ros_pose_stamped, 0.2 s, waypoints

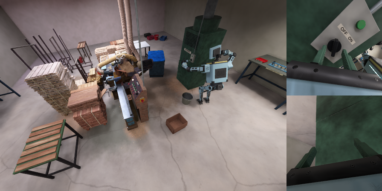R 419 -202 348, 62 -1 -79, 0 100 -1, 110. L 633 327 220, 20 -98 1, -81 -16 57, 45. Base. Camera -1824 1726 1660, 70 -2 -71, -12 -99 -8
right_pose: {position: {x: 0.4187, y: -0.2019, z: 0.3481}, orientation: {x: 0.000, y: 0.946, z: -0.004, w: 0.325}}
right_gripper: {position: 0.1100}
left_pose: {position: {x: 0.6327, y: 0.3266, z: 0.2201}, orientation: {x: 0.653, y: -0.261, z: 0.392, w: 0.594}}
left_gripper: {position: 0.0453}
base: {forward: 0.0000, left: 0.0000, turn_left: 0.000}

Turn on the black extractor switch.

left_pose: {position: {x: 0.6356, y: 0.3137, z: 0.2194}, orientation: {x: 0.653, y: -0.258, z: 0.392, w: 0.594}}
base: {forward: -0.0001, left: -0.0001, turn_left: 0.000}
